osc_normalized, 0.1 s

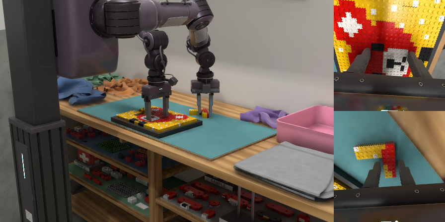R 589 -58 39, 0 0 -100, 78 -63 0, 34. L 374 -10 51, 0 0 -100, -100 1 0, 74. Base. Camera -691 -1253 538, 64 72 -28, 74 -67 -2

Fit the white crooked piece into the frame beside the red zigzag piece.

[0.000, 0.000, 0.000, 0.000, 0.000, 0.000, 1.00, 0.000, 0.000, 0.000, 0.000, 0.000, 0.000, -0.55, 0.000, 0.000, 0.000]
